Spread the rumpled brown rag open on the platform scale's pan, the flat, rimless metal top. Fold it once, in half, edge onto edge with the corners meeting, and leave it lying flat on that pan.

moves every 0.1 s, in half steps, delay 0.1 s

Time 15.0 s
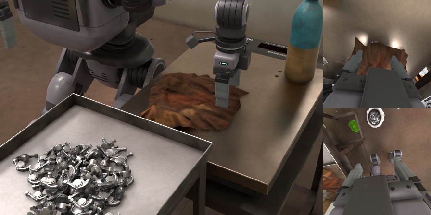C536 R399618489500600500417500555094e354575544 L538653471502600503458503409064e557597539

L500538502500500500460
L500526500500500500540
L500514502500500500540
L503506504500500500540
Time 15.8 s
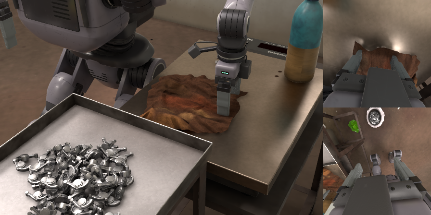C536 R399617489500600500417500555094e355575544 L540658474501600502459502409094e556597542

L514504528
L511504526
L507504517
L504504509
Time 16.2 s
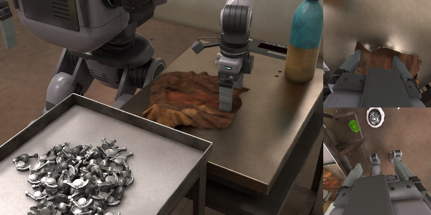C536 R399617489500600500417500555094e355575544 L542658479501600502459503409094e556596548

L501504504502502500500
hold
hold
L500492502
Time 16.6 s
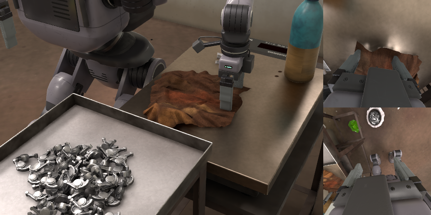C536 R399617489500600500417500555094e355575544 L542658479501600502458502409094e556596549

L498476502502500500490
L492450502502504500490e500496500
L480434504502510500490e500494500
L451450512500524500500e500498498
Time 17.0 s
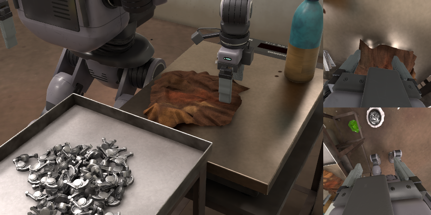C536 R399617489500600500417500555094e354574544 L541649480501600503455503411093e556595549

L424478517500536500460
L420506518500538500460
L432526515500532500460
L457544510500520500460
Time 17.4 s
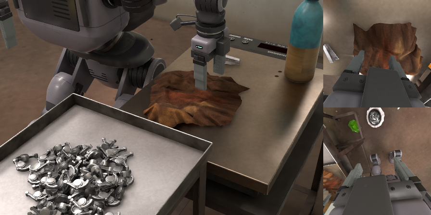C536 R399617489500600500417500555094e354574544 L525649484503600502434503425044e556595547

L482552503500508500468
L496548501e501506494
L500534500500500502540e502508498
L502518502500500502540e500506500
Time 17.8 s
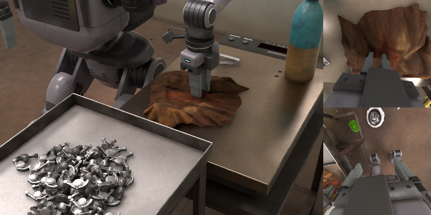C536 R399617489500600500417500555094e354574544 L523658484503600502431504427013e556596546

L505506505500500500540
L517504515500500500540
L530504527502500500540
L535504532502498500540
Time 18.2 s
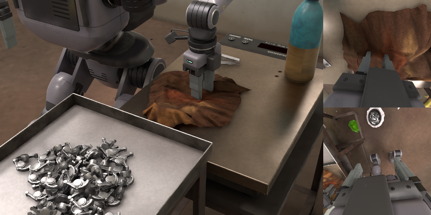C536 R399617489500600500417500555094e354574544 L525658486502600502431503428051e556596549

L537504533502498500540
L538504535502500498540
L535504532502500498520e488506545
L523504522e493508528
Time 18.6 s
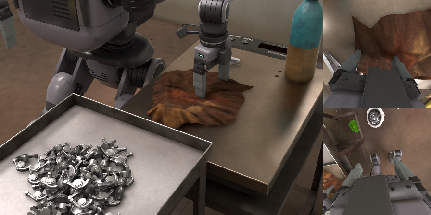C536 R399618489500600500417500555094e354574544 L533658494502600502431503427094e553596562

Le498502509
hold
hold
L502490502
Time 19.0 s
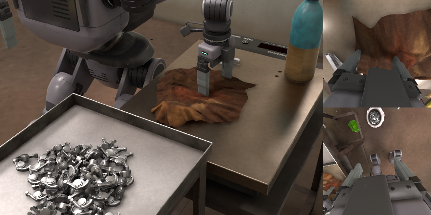C536 R399617489500600500417500555094e354574544 L534658495502600502431502427094e552596563

L502470500502502500490
L497446486500510500490
L490434471498522500460
L482454449498540502460
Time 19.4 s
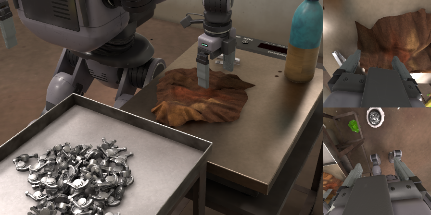C536 R399617489500600500417500555094e354574544 L533648492502600501426502433077e553594560

L476480429498554502460
L472496420499562504460e519514411
L472502420497562505460e513520412
L473508424497560505460e506516415
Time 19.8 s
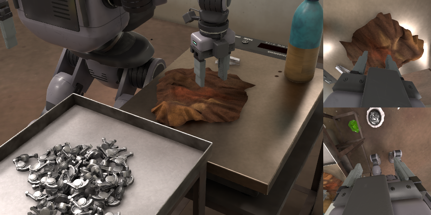C536 R399617489500600500417500555094e354575544 L528646476499600500405499470054e556596543

L474518430499556504500e501512420
L483538452498538502481e501514451
L491556477498518500500
L499554494
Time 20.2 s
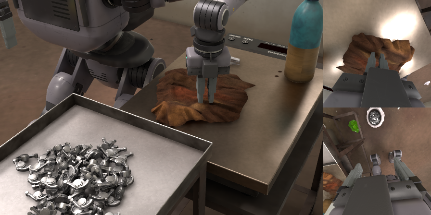C536 R399617489500600500417500555094e354574544 L524653465497600500400497499014e556599531

L500540500500500500540
L498520500500500500540
L494508499500500500540
L485504499500500500540
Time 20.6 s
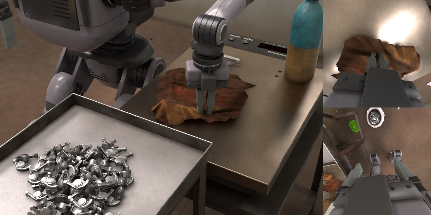C536 R399617489500600500417500555094e354574544 L523658465497600500400497499016e556599530

L476504501500500502540
L474504501500500502540
L469504500500498502538
L471504499
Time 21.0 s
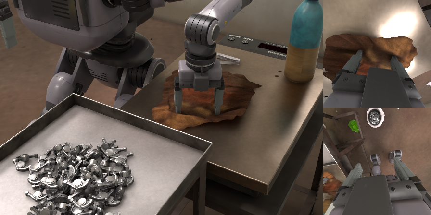C536 R399617489500600500417500555094e354574544 L518658465497600500400497499094e556599527

L472504501500500502500
L482504501
hold
hold
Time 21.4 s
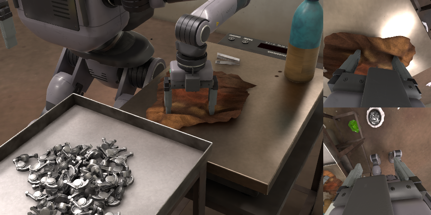C536 R399617489500600500417500555094e354574544 L514658465498600500400498499094e556599525

L496490501
L496472501
L498444502500496502500
L499422506500490500500e500506500
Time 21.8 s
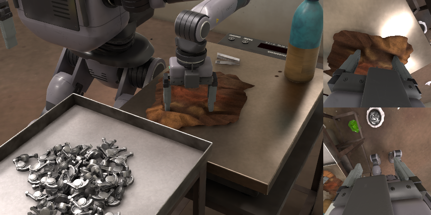C536 R399617489500600500417500555094e354574544 L514652465497600500400497498094e556599526

L495418517500474500500
L491424528500456500500
L490442534500446500500e499482516
L490456534500442498500e499468525
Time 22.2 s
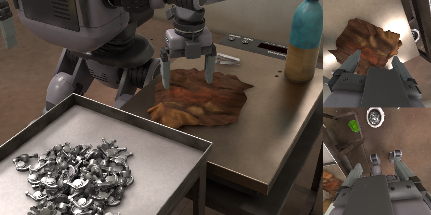C536 R399617489500600500417500555094e355575544 L513636471497600499405497470094e556598528

L491464536502442498500e494450530
L489466537502442500500e494456532
L489468537502442500500
L491468536502442500500
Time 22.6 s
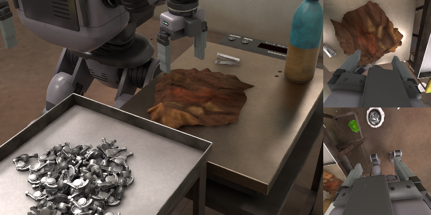C536 R399617489500600500417500555094e354574544 L510629478499600499426499433094e555590534

L491468536502442500500
L490468534500444500500
L492474530500452500500
L493480526502462500500
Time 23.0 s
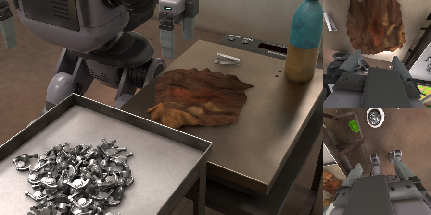C536 R399617489500600500417500555094e354574544 L509622486500600499458499409094e553584540

L496488513502478502500
L499496504
hold
hold
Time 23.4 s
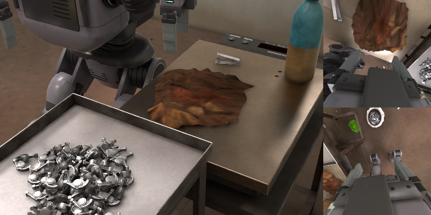C536 R399617489500600500417500555094e354574544 L508621488500600500467500406094e553583542

L505514495500498500500
L512532489
L524556485500494500500
L531576480500490500500
